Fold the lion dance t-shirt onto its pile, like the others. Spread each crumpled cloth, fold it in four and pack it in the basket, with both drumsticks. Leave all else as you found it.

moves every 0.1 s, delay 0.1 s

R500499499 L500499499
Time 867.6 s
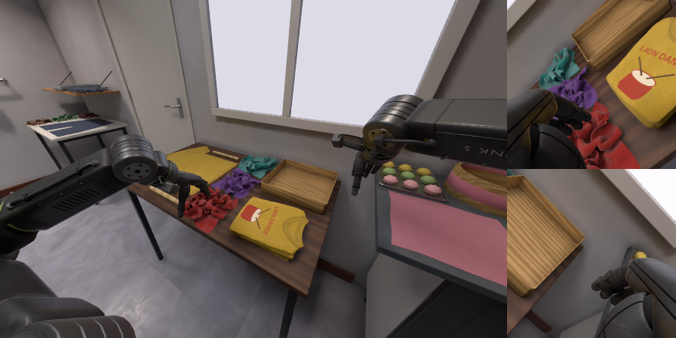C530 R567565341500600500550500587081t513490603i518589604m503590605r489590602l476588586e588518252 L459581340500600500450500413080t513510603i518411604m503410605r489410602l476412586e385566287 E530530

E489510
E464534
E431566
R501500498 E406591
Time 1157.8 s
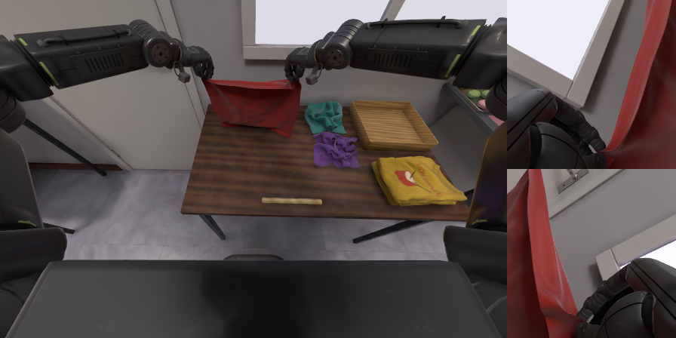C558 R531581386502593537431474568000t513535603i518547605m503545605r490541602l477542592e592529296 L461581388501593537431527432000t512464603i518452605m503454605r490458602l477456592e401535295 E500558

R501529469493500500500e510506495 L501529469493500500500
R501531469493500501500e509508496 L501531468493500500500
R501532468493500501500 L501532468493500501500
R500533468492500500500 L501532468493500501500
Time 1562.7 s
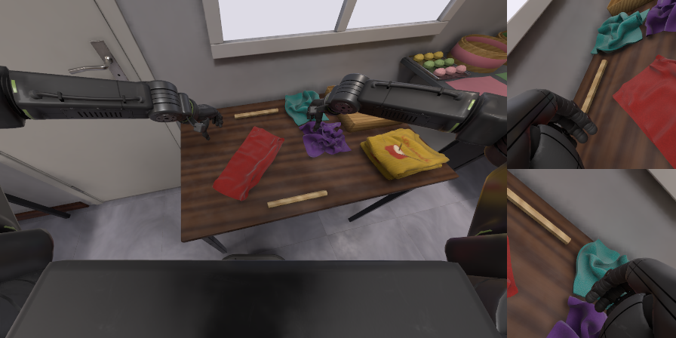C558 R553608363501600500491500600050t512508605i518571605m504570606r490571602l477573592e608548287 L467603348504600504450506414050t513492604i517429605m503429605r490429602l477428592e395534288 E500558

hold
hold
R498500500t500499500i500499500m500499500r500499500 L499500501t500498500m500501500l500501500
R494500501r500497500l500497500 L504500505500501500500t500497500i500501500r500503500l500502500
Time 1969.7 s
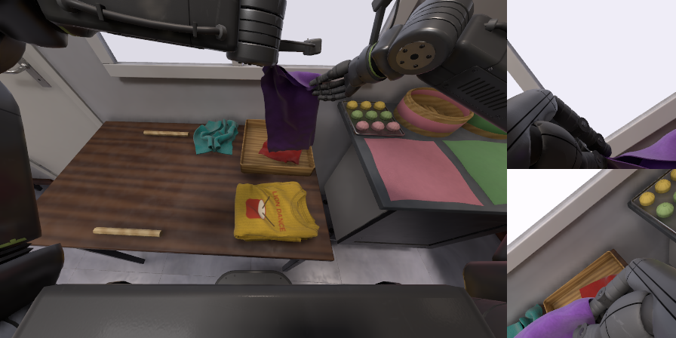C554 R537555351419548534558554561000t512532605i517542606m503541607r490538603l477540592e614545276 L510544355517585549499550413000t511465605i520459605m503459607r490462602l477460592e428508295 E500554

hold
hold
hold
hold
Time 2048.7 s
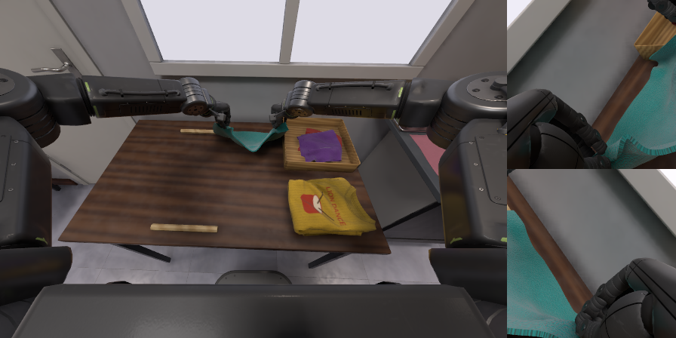C554 R520605372498600507470493595000t513537603i517543605m503545606r490538602l476540592e586541301 L474603372503600508459509409002t514469604i518455606m504453605r489460603l477459592e408538300 E500554

R503477495 L496481495
R502482495 L497485496
L498490497e500494498
R501493498 Le501495499
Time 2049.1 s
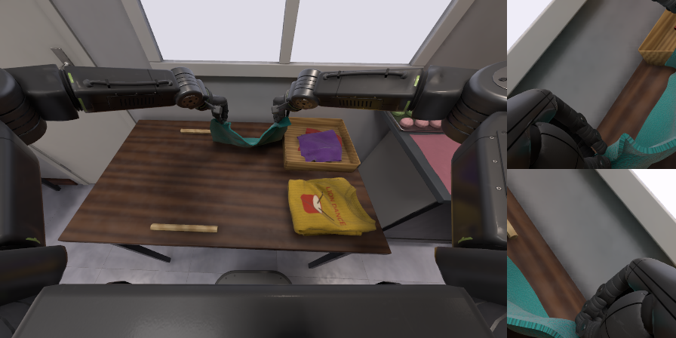C554 R521597371498600508470492595000t513537603i517543605m503545606r490538602l476540592e587537300 L473597371503600508459508409002t514469604i518455606m504453605r489460603l477459592e406536298 E500554

hold
R500498499
hold
hold
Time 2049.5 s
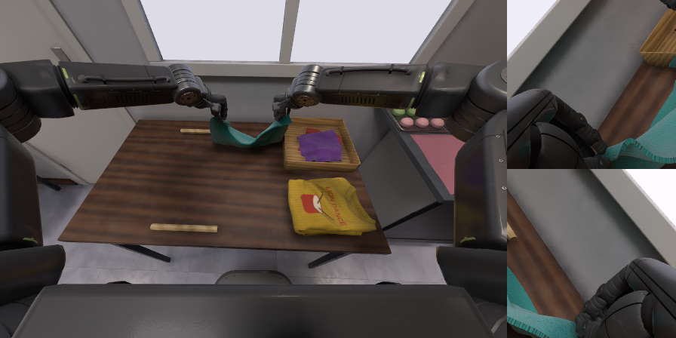C554 R521596371498600508470492595000t513537603i517543605m503545606r490538602l476540592e587536299 L472596371503600508459508409002t514469604i518455606m504453605r489460603l477459592e406534298 E500554

hold
hold
hold
hold
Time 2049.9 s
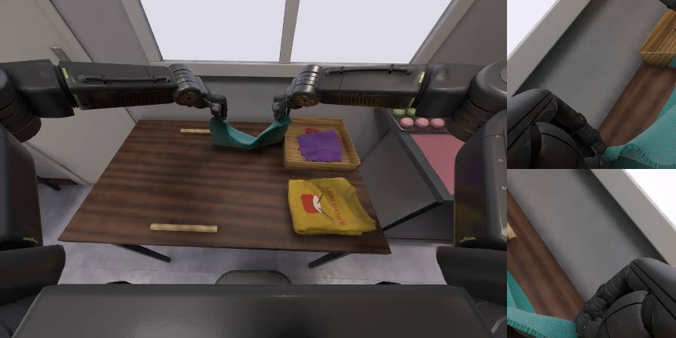C554 R521596371498600508470492595000t513537603i517543605m503545606r490538602l476540592e587536299 L472596371503600508459508409002t514469604i518455606m504453605r489460603l477459592e406534298 E500554

hold
hold
R501493498501499501500 L499493498501500499500
R501486497502499501500 L496486497502500499500
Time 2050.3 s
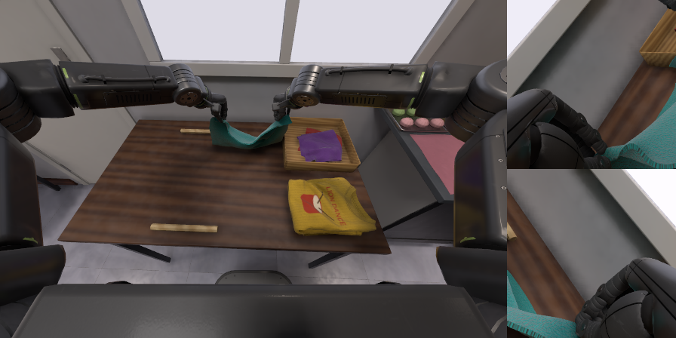C554 R521596371498600508470492595000t513537603i517543605m503545606r490538602l476540592e587536299 L472596371503600508459508409002t514469604i518455606m504453605r489460603l477459592e406534298 E500554

R502477495504499502500 L494478496503500498500
R503472494504499502500 L492472495504500498500
R503467494505498502500 L491468495504500498500
R504464495504498502500 L492464495504500498500
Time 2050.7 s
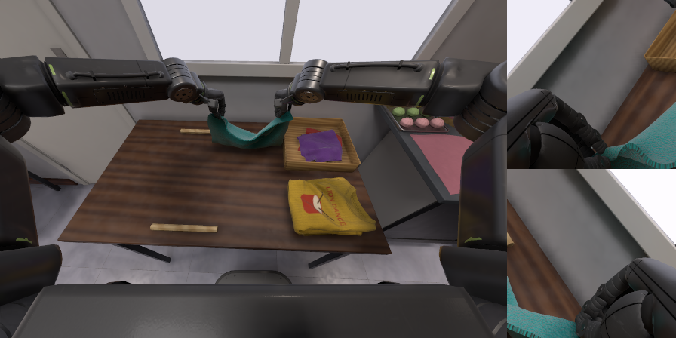C554 R521591370496599511469489594000t513537603i517543605m503545606r490538602l476540592e590535298 L471591370505599510459511410002t514469604i518455606m504453605r489460603l477459592e404533295 E500554

R504461496505498502500e508485490 L492461496504500498500e491486488
R505458496505498501500 L493459496504500498500
R506457496505498501500 L494457497504500498500
R507457497504498501500 L495457497504500498500
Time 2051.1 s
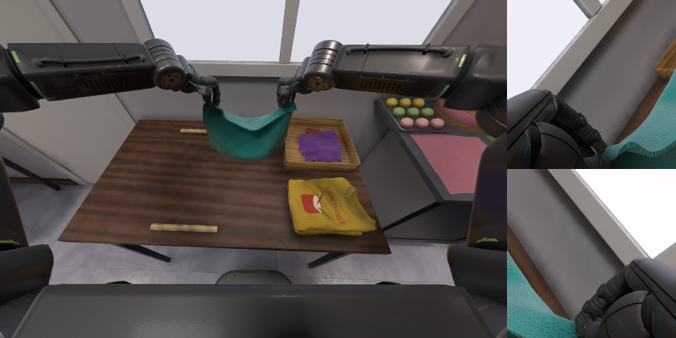C554 R522580369494599516467483593000t513537603i517543605m503545606r490538602l476540592e593530295 L469580370507599514459516410002t514469604i518454606m504453605r489460603l477459592e400529292 E500554

R507458498504498502500 L497457498504499498500
R507459498503498502500 L497459498504500498500
R508462498503498501500 L498461499504500499500e500488494
R507465498503498501500i499490495 L499464498503500499500e501488494
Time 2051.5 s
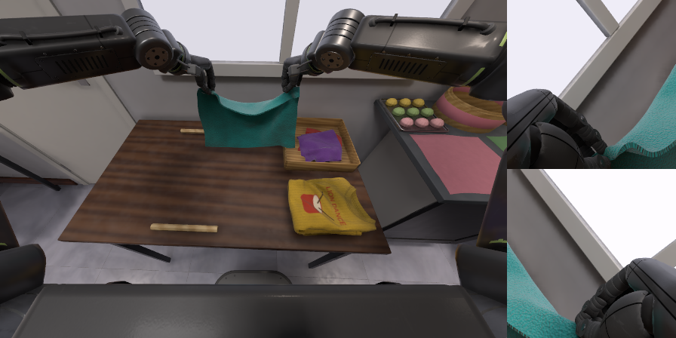C554 R524568369493598519466479592000t513537603i517543605m503545606r490538602l476540592e595527291 L467569369509598518460520411002t514468604i518454606m504453605r489460603l477459592e399525289 E500554

R507469498e503490493 L499468498503500499500e502489495
R506474499502499501500e502491494 L499473498
R504482499 L500481499
R502490499
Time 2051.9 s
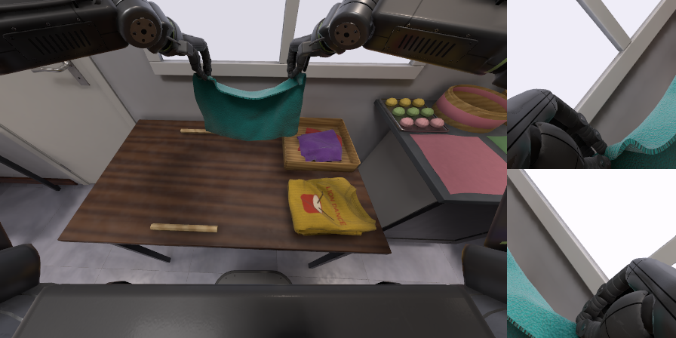C554 R527557369491597522464476590000t513537603i517543605m503545606r490538602l476540592e596524289 L467557369510597522460524411002t514468604i518454606m504453605r489460603l477459592e399522287 E500554

hold
L500498499
hold
hold
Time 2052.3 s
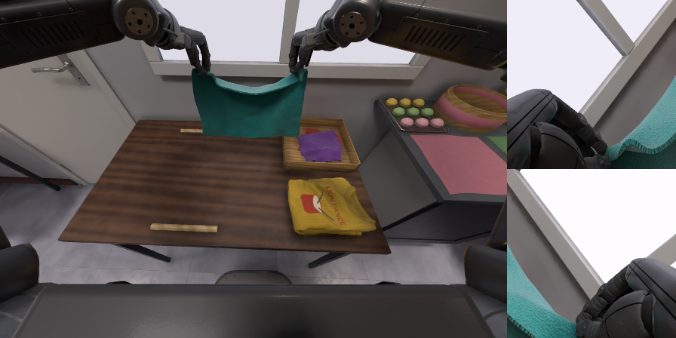C554 R527555369491597522464476590000t513537603i517543605m503545606r490538602l476540592e597523288 L467555370510597522460524412002t514468604i518454606m504453605r489460603l477459592e399521286 E500554

hold
hold
hold
hold
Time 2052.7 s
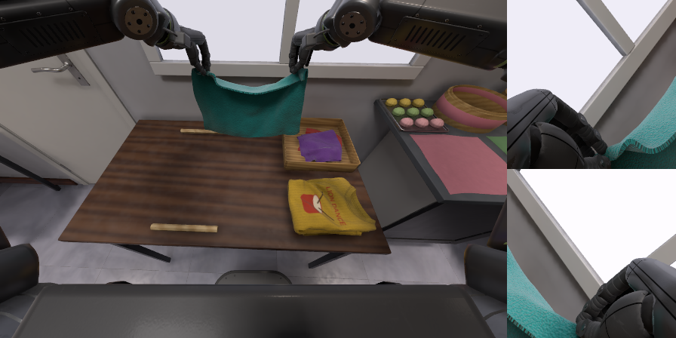C554 R527555369491597522464476590000t513537603i517543605m503545606r490538602l476540592e597523288 L467555369510597522460524412002t514468604i518454606m504453605r489460603l477459592e399521286 E500554

hold
hold
B500501500
B499507500
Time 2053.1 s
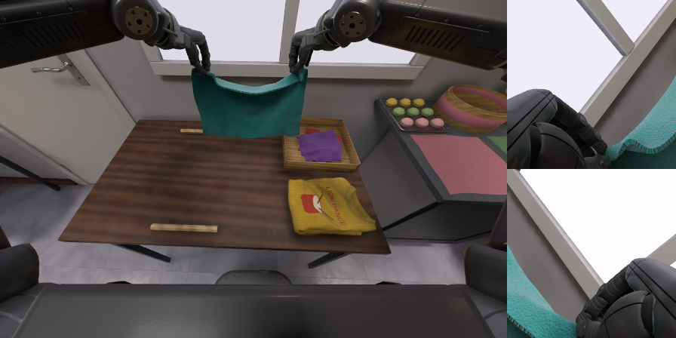C554 R527555369491597522464476590000t513537603i517543605m503545606r490538602l476540592e597523288 L467555370510597522460524412002t514468604i518454606m504453605r489460603l477459592e399521286 E500554

B498520500
B497534500
B497547500
B496556501
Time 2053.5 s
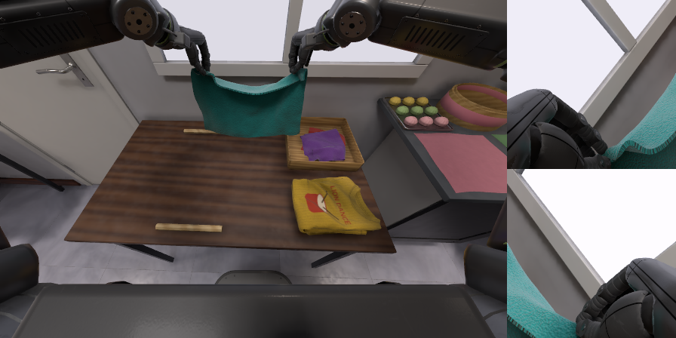C554 R526555369490597522464475590000t513537603i517543605m503545606r490538602l476540592e594523288 L466554369509597522460524412002t514468604i518454606m504453605r489460603l477459592e396521286 E500554

B495561501
B495561500
B496558500
B496552500
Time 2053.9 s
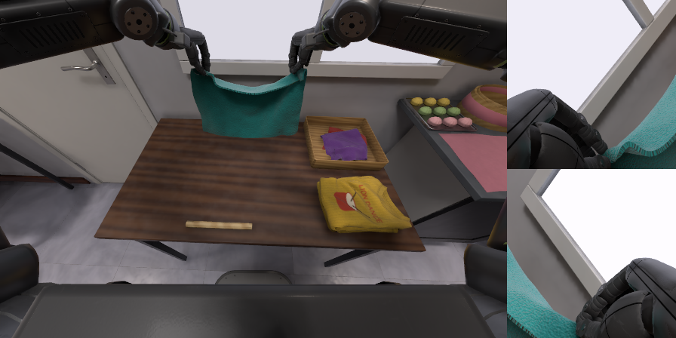C554 R527555369491597522464476590000t513537603i517543605m503545606r490538602l476540592e597523288 L467555369510597522460524412002t514468604i518454606m504453605r489460603l477459592e399521286 E500554

B497542500
B498529500
B499514500
hold
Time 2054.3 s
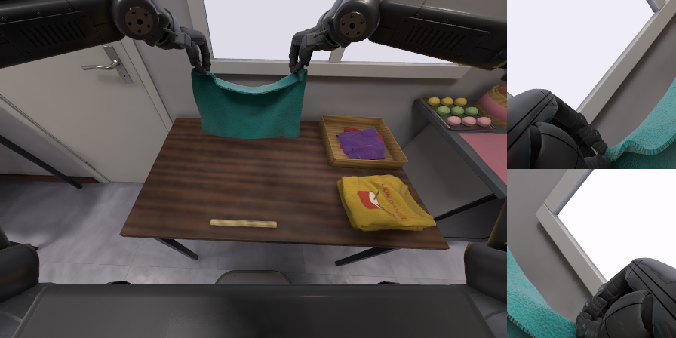C554 R528555369491597523464476590000t513537603i517543605m503545606r490538602l476540592e599523288 L467555370511597522460524412002t514468604i518454606m504453605r489460603l477459592e401521287 E500554

hold
hold
hold
hold
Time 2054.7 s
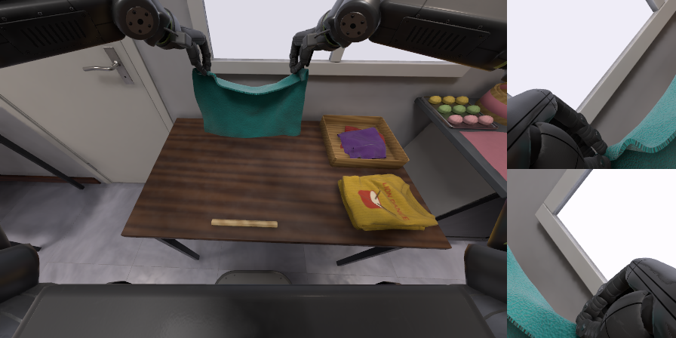C554 R527555369490597522464476590000t513537603i517543605m503545606r490538602l476540592e596523288 L467555370510597522460524412002t514468604i518454606m504453605r489460603l477459592e398521286 E500554

hold
hold
hold
R501500500 L501500500
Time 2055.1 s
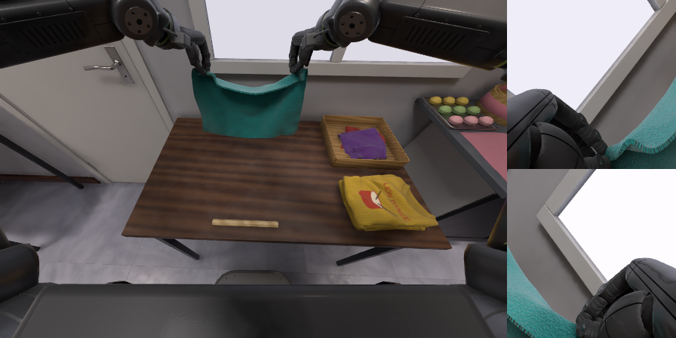C554 R527555369491597522464476590000t513537603i517543605m503545606r490538602l476540592e597523288 L467555370510597522460524412002t514468604i518454606m504453605r489460603l477459592e399521286 E500554

R501501505500501500500 L500502504500499500500
R502503511500502500500 L500505510500498500500
R504506518500503500500 L501508516500497500500
R506508522500503500500 L502511520500496500500
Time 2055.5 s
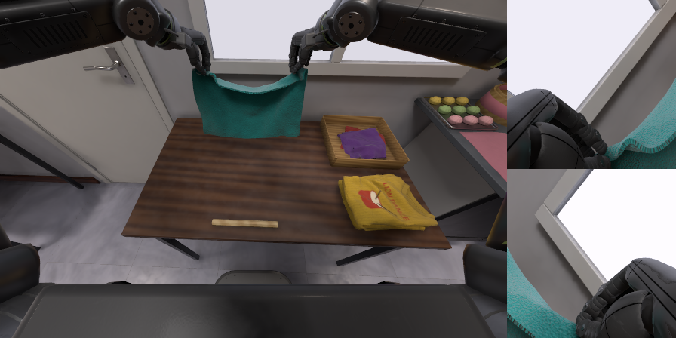C554 R527555370491597522464476590000t513537603i517543605m503545606r490538602l476540592e596523289 L467555370510597522460524411002t514468604i518454606m504453605r489460603l477459592e399521287 E500554

R506511524500504500500 L502513522501496500500
R506513525501504500500 L502515522501496501500
R505516525501504500500 L501518522
R504518525 L501521522501497500500
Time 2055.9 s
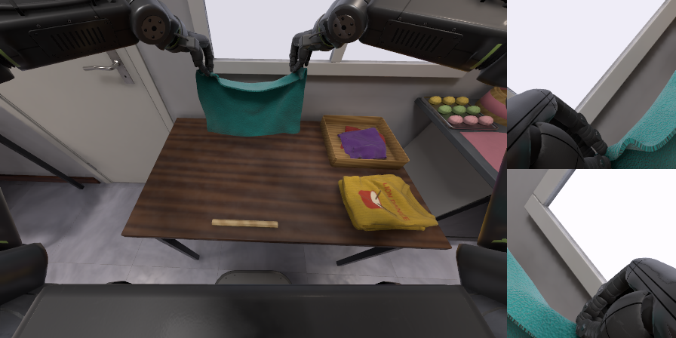C554 R529558378491597522468476592000t513537603i517543605m503545606r490538602l476540592e593525292 L467559377509597522464524410002t514468604i518454606m504452605r489460603l477459592e403523291 E500554

R503521524 L501525522501498500500
R502524524e485512514 L501528522e515513515
R501529522500501500500 L500531519
R501533520 L500535516
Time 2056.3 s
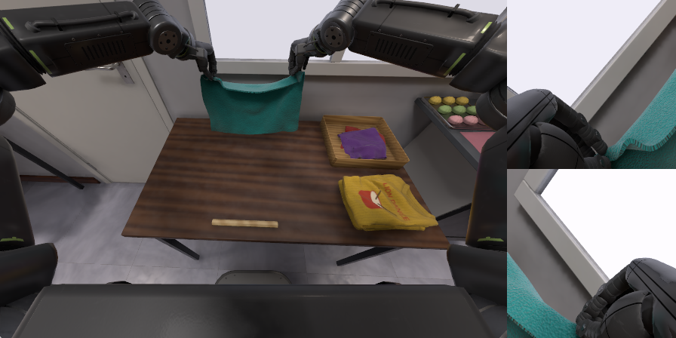C554 R530565385492597523470476592000t513537603i517543605m503546606r490538602l476540592e590529296 L468566384508597523466524409002t514468604i518454606m504452606r489460603l477459592e407527295 E500554

R501538513 L499537507500500500500
R501540505 L500540498499500501500
R500541494499500499500 L500539487498500501500
R500539484497500498500 L500536479497500502500e494509499
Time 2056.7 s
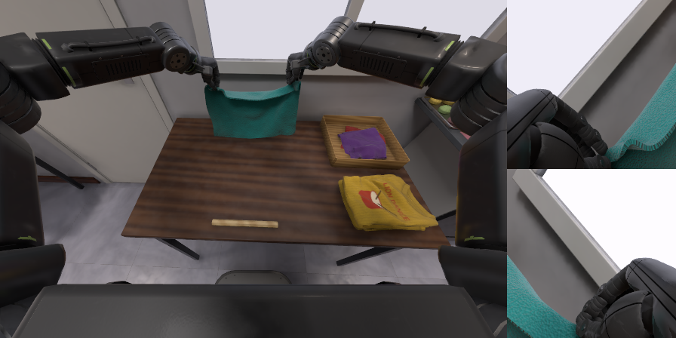C554 R530575391492597522471476593000t513537603i517543605m503546606r490538602l476540592e587534299 L468577388508597522466524409002t514468604i518454606m504452606r489460603l477459592e409531298 E500554

R499537474496500498500e508508497 L500534471495500502500e492507498
R499534467495500498500 L500532467494500502500e491505496
R500533464494500498500 L500532465494500502500e489507495
R500533463494500498500 L500533464495500502500e489508495
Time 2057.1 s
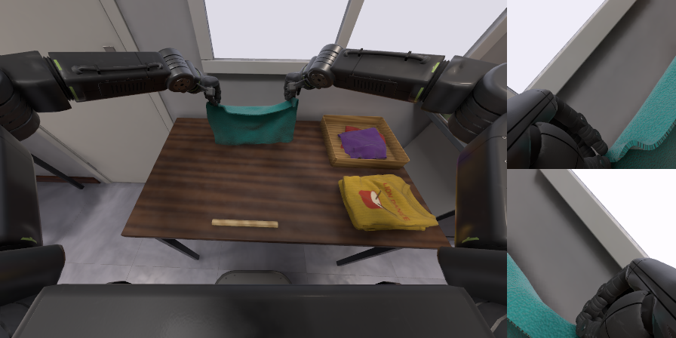C554 R530587385494598519470480593000t513537603i517543605m503546606r490538602l476540592e589537298 L468588381506598518466519408002t514469604i518454606m504452605r489460603l477459592e406534297 E500554

R500534463494500499500 L500534464495500502500
R499534464495500499500 L501534464495500502500
R500535464495500499500 L500534464495500501500
R500534463495500498500 L501533464495500501500
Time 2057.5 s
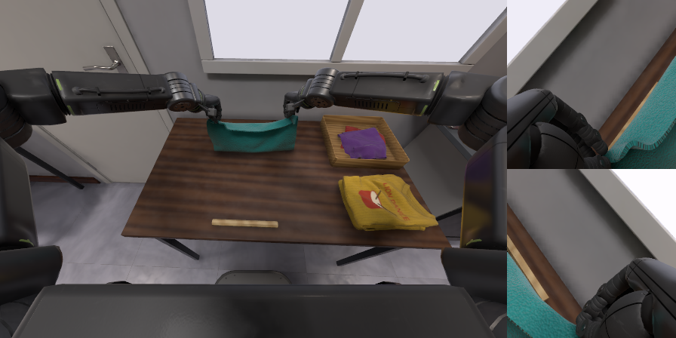C554 R530597374495599514470485594000t513537603i517543605m503546606r490538602l476540592e594539296 L467599371504599513466514407002t514469604i518455606m504453605r489460603l477459592e402536295 E500554

R500534464494500498500 L500533465495500502500
R499534464494500498500 L500533465494500502500
R499533465494500498500e505511498 L500532466494500502500e496511499
R500533465494500498500e504511498 L500532466494500502500e496510499
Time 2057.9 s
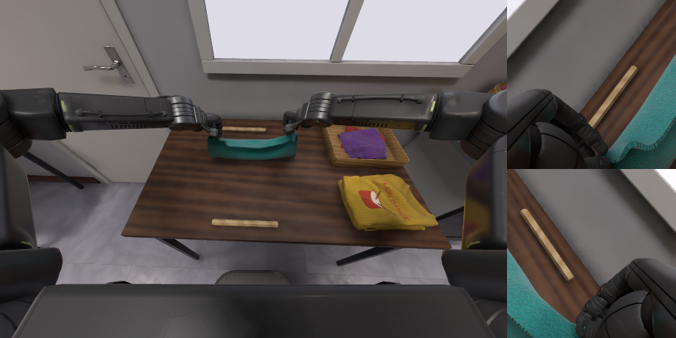C554 R530608364497600509470491595000t513537603i517543605m503545606r490538602l476540592e597543295 L467609360503600508465509407002t514469604i518455606m504453605r489460603l477459592e399541294 E500554

R500531466494500498500e504509498 L501531466494500502500
R500531466494500498500 L501531466494500502500
R500530467494500498500 L501529467494500502500
R500528467494500498500 L500527468494500502500
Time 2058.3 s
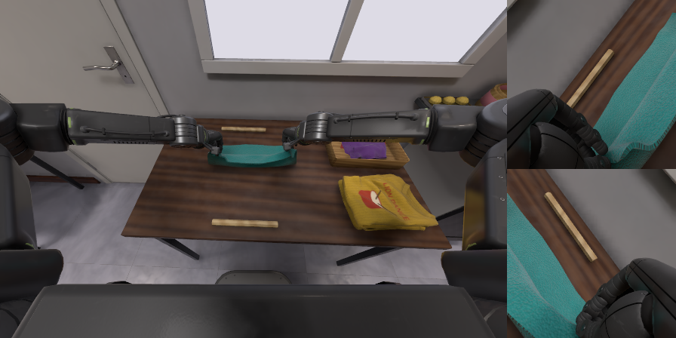C554 R530618353499600503470497595000t513537603i517543605m503545606r490538602l476540592e598547294 L467618350501600502465502406002t514469604i518455606m504453605r489460603l477459592e398544294 E500554

R500527467493500498500 L500526468494500502500
R500524468493500498500 L500524468493500503500
R499523468493500498500 L500522469493500503500
R499521469494500498500 L500520470494500503500e502508502
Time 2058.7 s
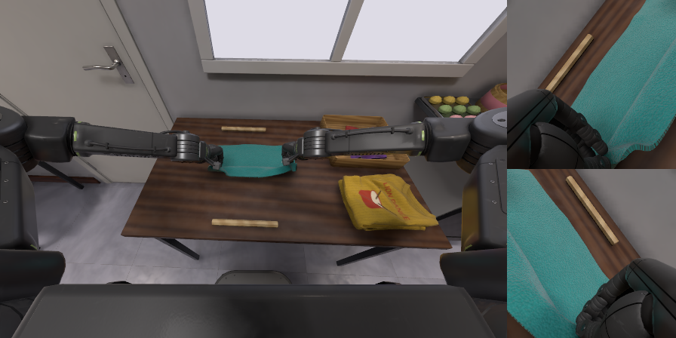C554 R530626343501600496470504595000t513537603i517543605m503545606r490538602l476540592e600550294 L467627340498600496466496406002t514469604i518455606m504453605r489460603l477459592e397548293 E500554

R499520471495500498500 L500519472495500502500e500506501
R500519473495500499500 L500518474496500501500
R500518476 L500519476
R500518478 L500518478
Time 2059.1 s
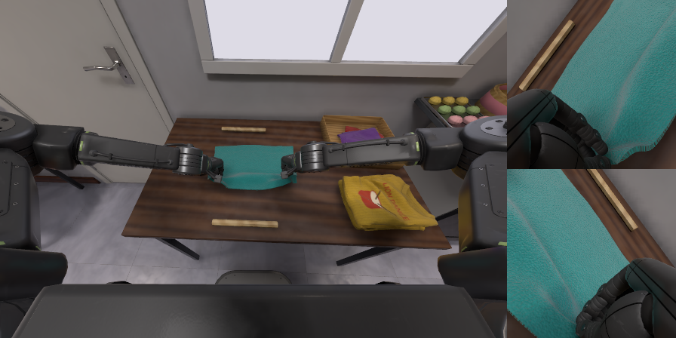C554 R530633335503599490470510595000t513537603i517543605m503545606r490538602l476540592e600554293 L467633332496599490466490407002t514469604i518455605m504453605r489460603l477459592e397551294 E500554

R500517481 L500517481
R500516484 L500515484
R500511489 L500511489
R500506493
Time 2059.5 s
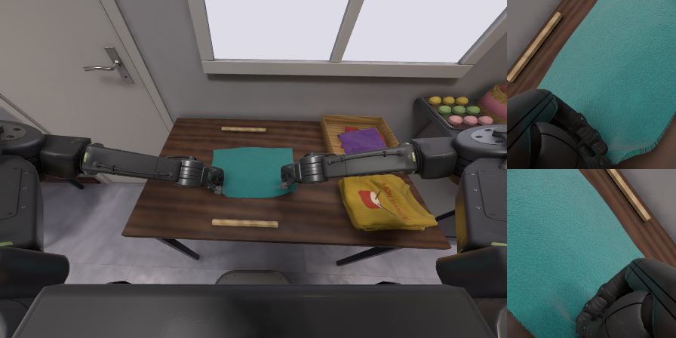C554 R530638329503599489470512595000t513537603i517543605m503545606r490538602l476540592e600558293 L467638326496599489466488407002t514469604i518455605m504453605r489460603l477459592e396555293 E500554

hold
hold
hold
hold
R500500498t501512494i500493497m501495497r499503501l499502500 L500500498t501484493i499508496m500504498r500497500l499497501
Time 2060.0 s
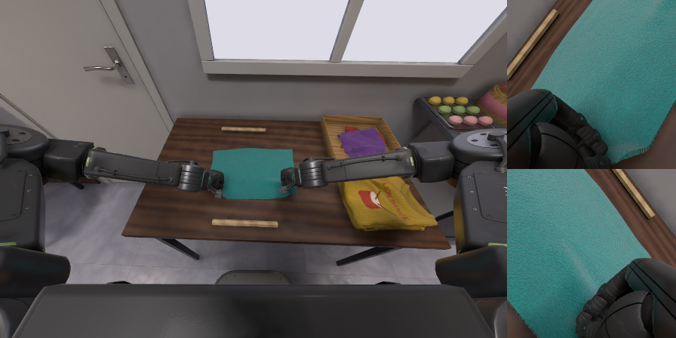C554 R530641327503599488470512595000t513537603i517543605m503545606r490538602l476540592e601559292 L467640325496599489466488407002t514469604i518455605m504453605r489460603l477459592e396556293 E500554

Rt500496500i501507501m500508500r498514503l497513502 Lt499500499i499494500m499492500r499487501l497488503
R500500497t499476502i501523501m500519500r499527502l498526502 L500500497t499519501i499481501m499482501r499474501l498474501
R500499497t499470502i500526501m500521500r500530500l502526500 L500499497t499526501i499479501m500480500r500475500l501472499
R500499497t499474501i500522499m500516499r501520498 L500499497t499524501i500480500m500485500r501484499l502480497
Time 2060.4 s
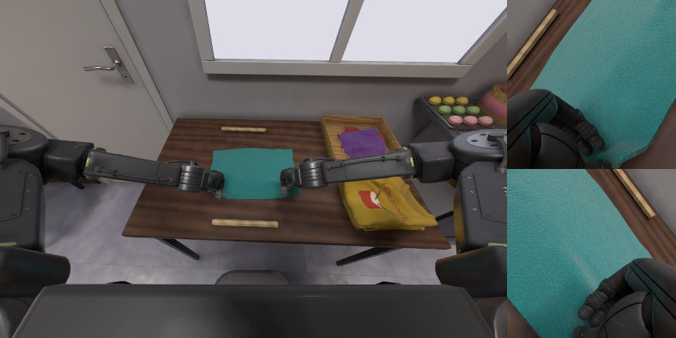C554 R530641327503599488470512595020t513525604i518557606m503558606r488557605l473559595e601559292 L467641324496599489466488407022t513477605i518443606m503441606r488442604l474441594e396557293 E500554

R500499497i500511499m500511499r501510498l502510498 L500499496t499512499i500488499m500490499r501491499l502490498
R500499496r501504499l501507498 Lr501494499
Ri500501500 L500500496t500501500
R500500496
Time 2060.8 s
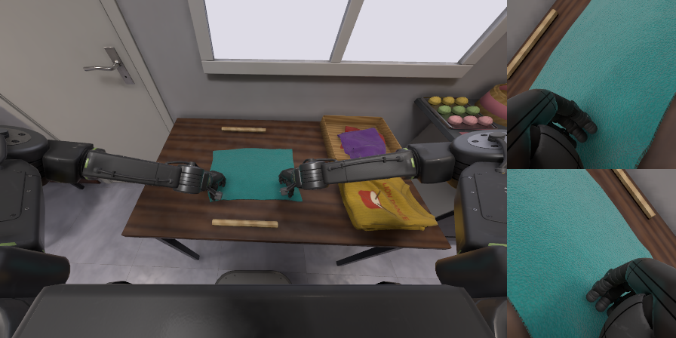C554 R530641326503599488470512595054t512506604i518573605m503572605r489573602l477573592e601560292 L467640323496599489466488407053t512494604i517428605m503428605r489428602l477425592e396557293 E500554

Re498497502 L500499497
R500500496 L500499497
L500499497
hold
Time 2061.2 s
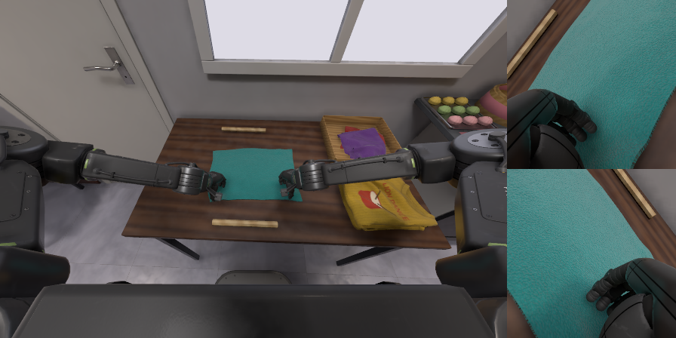C554 R530641325503599488470512595054t512506604i518573605m503572605r489573602l477574591e601559292 L467641323496599489466488407054t512494605i517427605m503427605r490427602l477425592e396557292 E500554

hold
hold
R501497499501500500500 L499497499501499500500
R503494499502501500500 L498494500502498500500
R505490499504503501500 L496491501503497499500
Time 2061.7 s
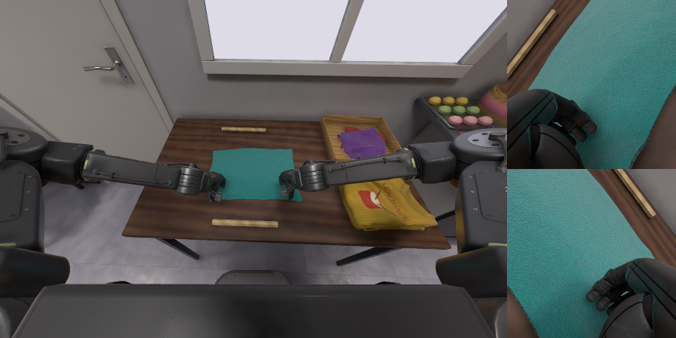C554 R530640325503599489470512595054t512506604i518573605m503572605r489573602l477574591e601559292 L467640322496599489466488407054t512494605i517427605m503427605r490427602l477425592e396557292 E500554

R506488499505504501500 L495489502504495499500
R507486498505504501500 L494487502505494498500
R508486499505504501500 L494486502505494499500
R508485498505504501500 L494485502505494499500
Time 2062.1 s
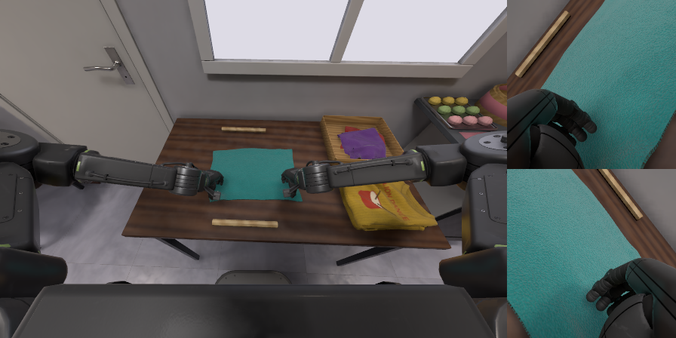C554 R531638325502600493473508596054t512506604i518573605m503572605r489573602l477574591e603559290 L466638323497600492470492405054t512494605i517427605m503427605r490427602l477425592e394557291 E500554

R508486499505505501500 L494486502505494499500
R506487498505504501500 L495488502505495499500e495495496
R506490499504504501500 L495490502504496499500
R503493499 L497493501
